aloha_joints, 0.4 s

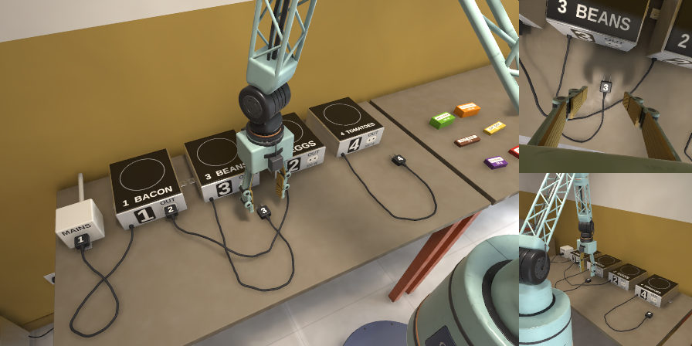R joints 62 41 126 0 13 22, 314 -542 94, 0 0 -100, -99 -10 0, 92. Torso joints 243. Base. Camera 549 -22 798, -27 -64 -72, -91 40 -2
[1.088, 0.718, 2.197, -0.005, 0.224, 0.383, 0.52, 0.243, 0.000, 0.000, 0.000]

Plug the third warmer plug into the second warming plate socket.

[1.089, 0.804, 2.192, -0.002, 0.143, 0.378, 0.31, 0.243, 0.000, 0.000, 0.000]
